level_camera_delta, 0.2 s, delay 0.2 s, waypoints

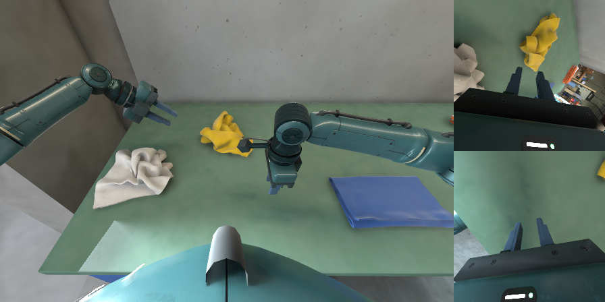R 123 405 276, 1 100 5, 1 -5 100, 30. L -185 331 483, 67 70 23, 66 -71 23, 30. Base. Head 0 45. Camera 1285, 0 71 71, 100 0 0

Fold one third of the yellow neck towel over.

R499492576502500500500 L499515507501502499500 B500500500 E500500
